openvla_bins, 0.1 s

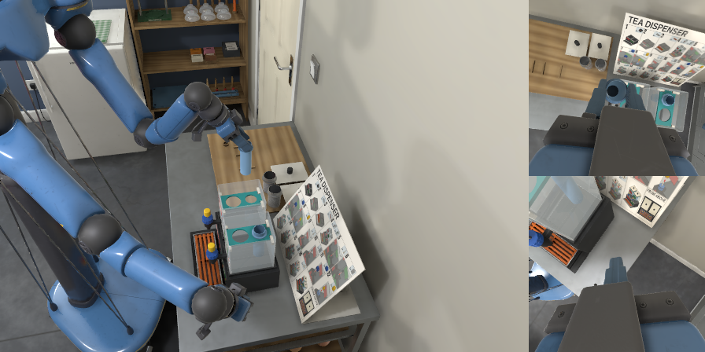R -54 335 1078, 29 26 92, 84 40 -37, 0. L -59 -103 1236, 54 50 68, 23 69 -69, 35. Base. Camera 1194, 3 -72 -70

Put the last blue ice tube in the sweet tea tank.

128 128 128 128 128 128 0 132 141 121 128 128 128 81 128 128 128
